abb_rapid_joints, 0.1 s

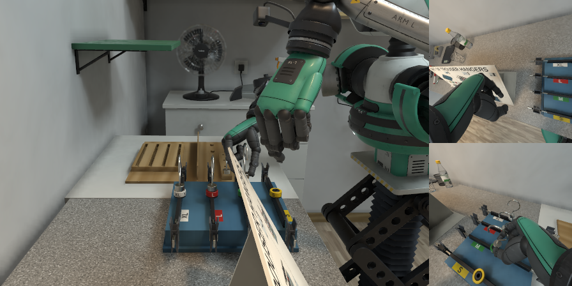R joints 82 19 -81 107 45 -60 95, 450 176 118, -10 57 -82, 99 17 0, 8, tips 15 31 124, 16 62 125, 6 45 62, -10 43 56, -22 42 51. L joints 144 80 -114 102 88 -103 58, 421 422 255, -26 -22 -94, -73 -60 34, 9, tips 15 -30 124, 15 -64 126, 6 -44 75, -10 -40 66, -22 -40 59. Torso joints 273. Base. Camera 553 926 421, -4 -95 -30, -100 4 2
T_ROB_R: MoveAbsJ [81.6,18.8,-80.8,106.6,45.5,-60.4,95.3], vmax, fine, tool0;
T_ROB_R: g_MoveTo 7.5;
T_ROB_R: Set_thumb [15.4,31.0,123.8];
T_ROB_R: Set_index [16.1,61.8,125.1];
T_ROB_R: Set_middle [6.4,45.3,62.5];
T_ROB_R: Set_ring [-10.0,43.3,55.9];
T_ROB_R: Set_little [-21.7,41.8,51.1];
T_ROB_L: MoveAbsJ [144.4,79.8,-113.9,101.9,88.0,-103.3,57.5], vmax, fine, tool0;
T_ROB_L: g_MoveTo 8.8;
T_ROB_L: Set_thumb [15.1,-29.8,124.3];
T_ROB_L: Set_index [15.2,-63.6,125.8];
T_ROB_L: Set_middle [6.3,-43.5,74.6];
T_ROB_L: Set_ring [-9.6,-40.3,66.0];
T_ROB_L: Set_little [-21.6,-39.5,59.3];
Set_torso [272.7];
Set_base [0.0,0.0,0.0];

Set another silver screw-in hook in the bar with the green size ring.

T_ROB_R: MoveAbsJ [81.6,18.9,-80.8,106.7,45.5,-60.4,95.3], vmax, fine, tool0;
T_ROB_R: g_MoveTo 0.0;
T_ROB_R: Set_thumb [18.4,44.0,119.8];
T_ROB_R: Set_index [17.9,48.7,120.9];
T_ROB_R: Set_middle [6.4,45.4,62.4];
T_ROB_R: Set_ring [-10.2,43.6,55.6];
T_ROB_R: Set_little [-20.9,41.4,51.2];
T_ROB_L: g_MoveTo 8.4;
T_ROB_L: Set_thumb [15.0,-30.0,124.3];
T_ROB_L: Set_index [15.0,-63.4,125.8];
T_ROB_L: Set_middle [6.1,-43.6,74.7];
T_ROB_L: Set_ring [-9.5,-40.3,66.1];
T_ROB_L: Set_little [-21.3,-39.6,58.6];
Set_base [0.0,0.1,0.0];
